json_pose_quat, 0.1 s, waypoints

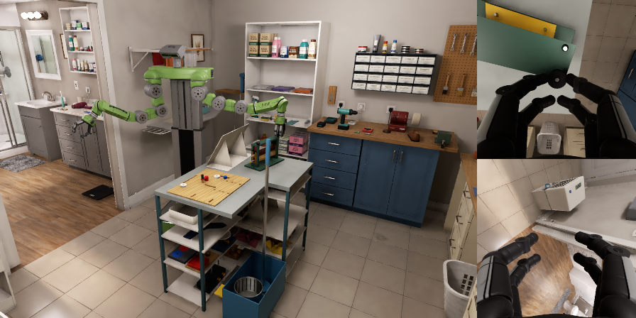R 546 -553 265, 56 -43 -70, 56 -43 71, 53, tips 19 -34 146, 18 35 146, -18 35 146, -18 -34 146. L 2 817 210, 0 -1 -100, -97 22 0, 23, tips 18 20 147, 18 -19 146, -18 -9 143, -18 9 143. Base. Camera 2361 1094 896, -91 -23 -35, -25 97 1
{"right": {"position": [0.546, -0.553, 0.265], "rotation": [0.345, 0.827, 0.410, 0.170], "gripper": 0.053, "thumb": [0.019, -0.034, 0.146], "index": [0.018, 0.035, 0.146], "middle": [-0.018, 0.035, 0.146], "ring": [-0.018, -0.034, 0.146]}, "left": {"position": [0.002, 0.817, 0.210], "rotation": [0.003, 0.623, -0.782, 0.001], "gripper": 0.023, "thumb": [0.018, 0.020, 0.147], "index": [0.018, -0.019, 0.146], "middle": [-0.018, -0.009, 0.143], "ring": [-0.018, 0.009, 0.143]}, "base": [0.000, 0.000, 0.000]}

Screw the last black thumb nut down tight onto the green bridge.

{"right": {"position": [0.546, -0.553, 0.266], "rotation": [0.345, 0.827, 0.410, 0.171]}, "left": {"position": [0.012, 0.810, 0.210], "rotation": [0.000, 0.293, -0.956, 0.002], "gripper": 0.008, "thumb": [0.019, 0.014, 0.145], "index": [0.018, -0.014, 0.145], "middle": [-0.018, -0.013, 0.145], "ring": [-0.018, 0.013, 0.145]}, "base": [0.001, 0.000, 0.000]}
